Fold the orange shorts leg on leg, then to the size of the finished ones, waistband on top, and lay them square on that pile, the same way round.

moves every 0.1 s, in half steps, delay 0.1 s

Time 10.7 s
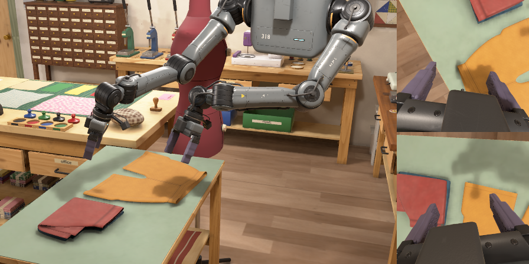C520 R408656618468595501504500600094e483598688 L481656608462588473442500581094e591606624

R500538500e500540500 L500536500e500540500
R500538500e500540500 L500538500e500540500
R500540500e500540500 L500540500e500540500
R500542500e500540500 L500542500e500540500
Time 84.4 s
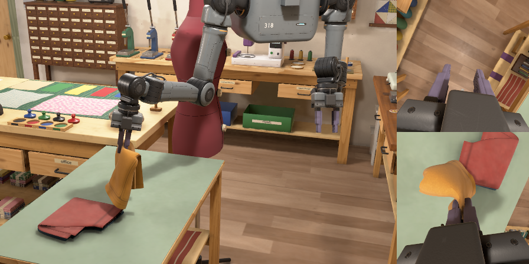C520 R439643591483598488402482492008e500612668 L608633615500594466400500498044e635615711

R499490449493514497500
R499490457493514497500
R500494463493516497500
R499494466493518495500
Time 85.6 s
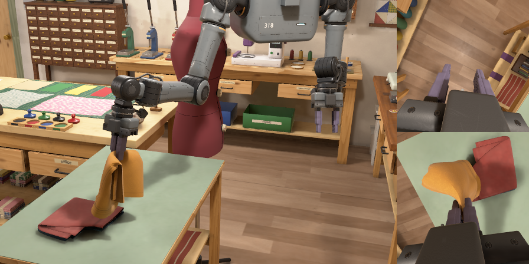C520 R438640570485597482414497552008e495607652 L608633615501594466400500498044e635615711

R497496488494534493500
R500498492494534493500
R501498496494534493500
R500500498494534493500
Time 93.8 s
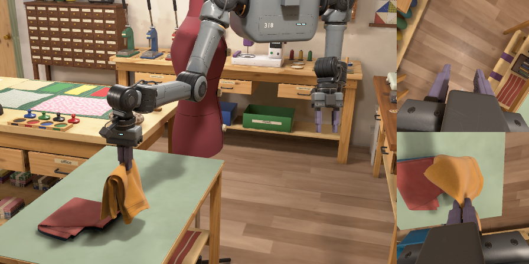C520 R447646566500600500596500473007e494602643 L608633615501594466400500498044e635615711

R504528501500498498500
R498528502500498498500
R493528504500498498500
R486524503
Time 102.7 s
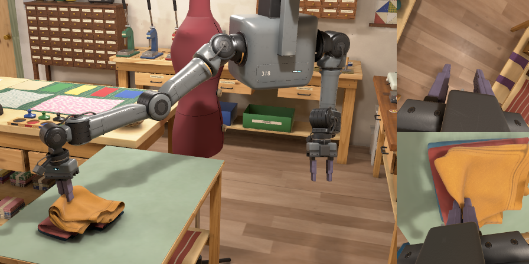C520 R396680578513599497596487476007e461615634 L608678615500594466400500498044e635661711

hold
hold
hold
hold
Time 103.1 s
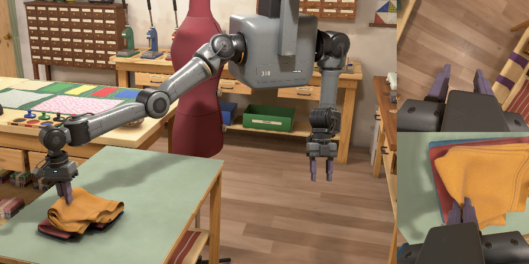C520 R396681579512599497596487476007e461614634 L608678615500594466400500498044e635661711

hold
R500500500
R498502500500502502500
R496506501501502504500
R495508503501502504500
R491510506501504506500
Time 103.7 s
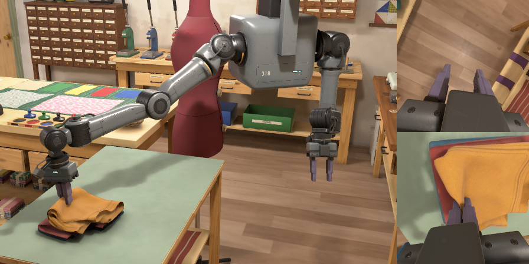C520 R395682579510599497596489475007e461615634 L608678615501594466400500498044e635661711

R489510505501504506500
R491510504501504506500
R492506502501504506500 L500500500
R497504503501502504500
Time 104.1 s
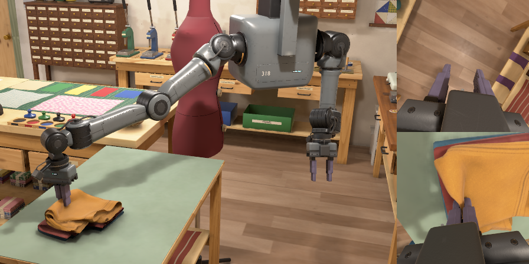C520 R393684580506600498596494472007e461616635 L608678615500594466400500498044e635661711

R497502503
R498502500500500502500
hold
R500500500
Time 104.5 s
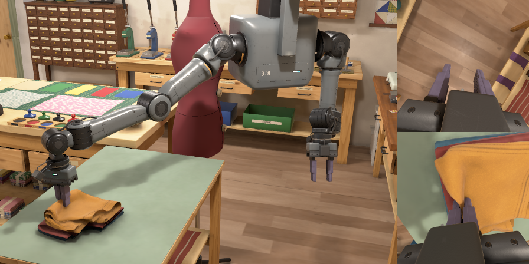C520 R393684580505600499596495472007e462617635 L608678615500594466400500498044e635661711

hold
R498500500500502500514
hold
R496498501500500500524
R494498501500500502500
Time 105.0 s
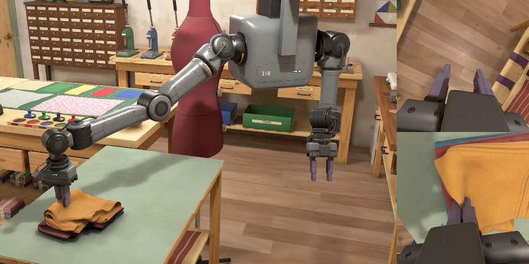C520 R393684580505600499596495471009e461616635 L608678615500594466400500498044e635661711

R492498502501500506524
R491498504502500508500
R487498505502500510509
R483498506505500511500
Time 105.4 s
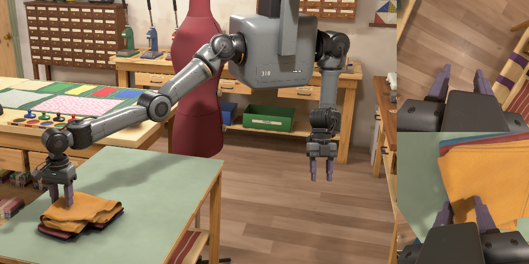C520 R390684581500600499596500471048e462618636 L608678615501594466400500498044e635661711

R483498506505500511510
R483496506503500512500
R483496506503500512500
R485498507505500511500
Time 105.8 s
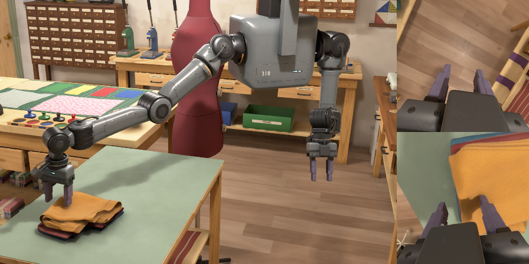C520 R387683582491600502595509472060e462619637 L608678615500594466400500498044e635661711

R487498505504500509500
R493498504501500506500
R494492501501500504500
R498484500
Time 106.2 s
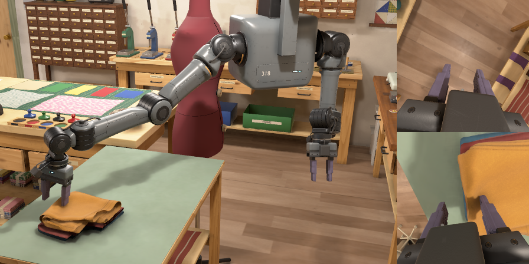C520 R384682583485599504595515472060e462620638 L608678615500594466400500498044e635661711

R500472500
R500464500
R500458500
R500458500
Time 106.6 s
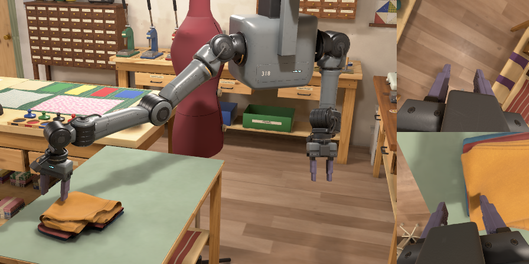C520 R384676583485599504595516472060e462621639 L608678615500594466400500498044e635661711

R500464500
R500472500
R500482500
R500492500
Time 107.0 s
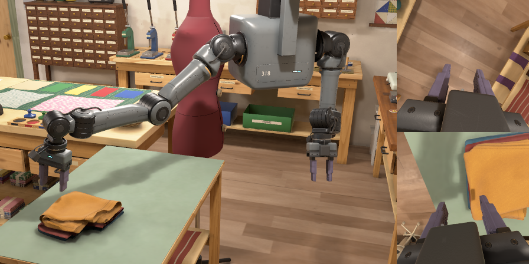C520 R384668583485599504595516472060e461620639 L608678615500594466400500498044e635661711

hold
hold
R508510498499500496460
R518518496499500494460
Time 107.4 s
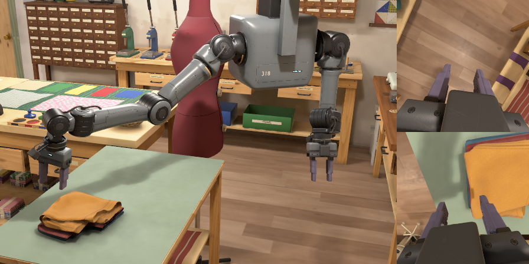C520 R384668583485599504595516472060e461620639 L608678615500594466400500498044e635661711

R523520493499500494460
R523520493497500495500
R523520493496500493464
R523522495498500492500
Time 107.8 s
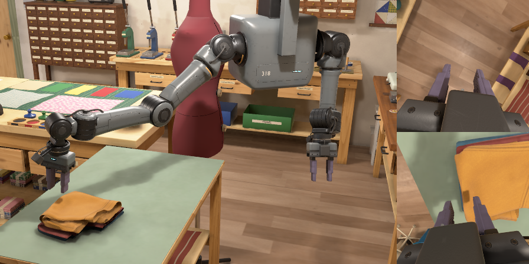C520 R390673581491600502595509472020e464623638 L608678615501594466400500498044e635661711

R520520496498500492500
R516520497499500494500
R512520497499500496500
R508522498499500496500
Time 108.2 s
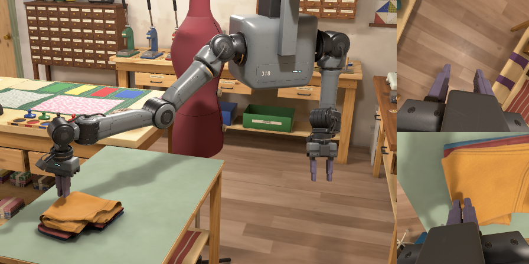C520 R393677581495600502596505472007e466624637 L608678615500594466400500498044e635661711

R504522499499500496500
R500520500
R497518503
R495516503
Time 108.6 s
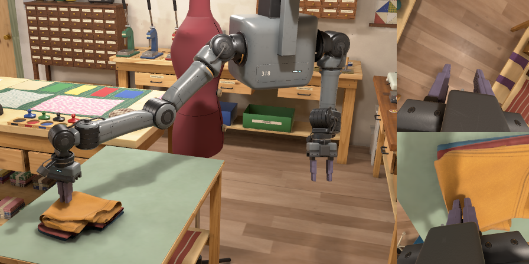C520 R394682581497600501596503472007e466624637 L608678615500594466400500498044e635661711

R492516502
R490514502
R490512502
R491510504500500502500
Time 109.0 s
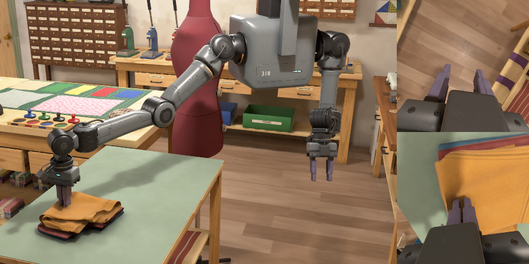C520 R392685581497600501596503472007e464622636 L608678615500594466400500498044e635661711

R491508504
R493508504500500502500
R492506502
R494506501
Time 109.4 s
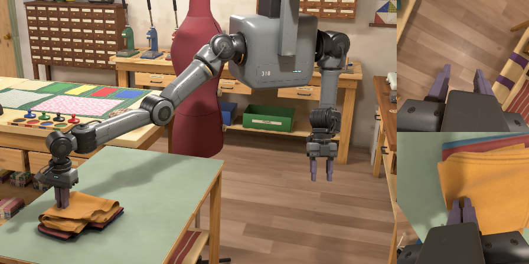C520 R390687582496600501596504472007e463620636 L608678615500594466400500498044e635661711

R497504503
R497504503500500502500
hold
hold
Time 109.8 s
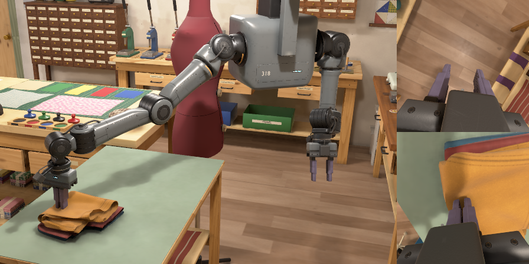C520 R389687582495600501596505472007e463620636 L608678615500594466400500498044e635661711

hold
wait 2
R500492502e500508508
R500482502
R500472502
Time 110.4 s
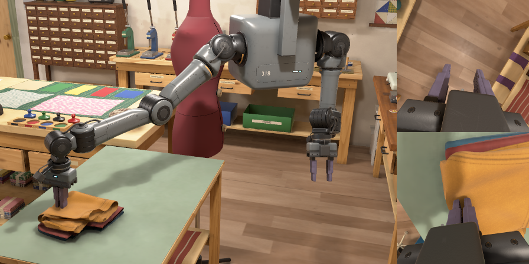C520 R389685582495600502596505472007e463621637 L608678615500594466400500498044e635661711

R502462500
R502456502
R505456505498500500540
R512456510498500500540
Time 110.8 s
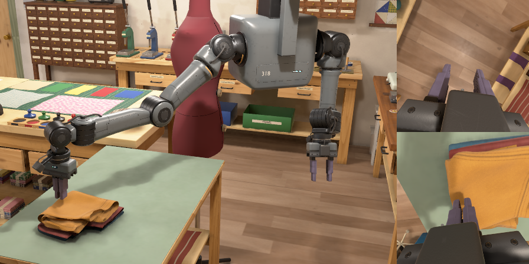C520 R390676583495600501596505472007e464624639 L608678615500594466400500498044e635661711

R519458514498500502540
R527460521497500503540
R532462526497500503540
R535466529497500503540
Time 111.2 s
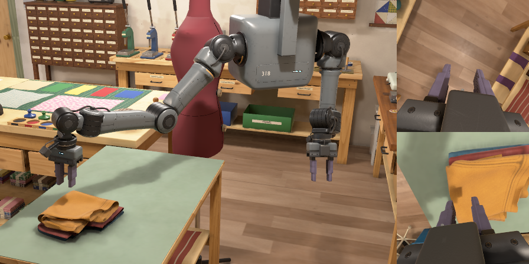C520 R396666587492600498596507472046e468632644 L608678615500594466400500498044e635661711

R539472530495500505540
R542478534495500505534
R545484535495500503500e534542534
R547488537495500505500e540542534
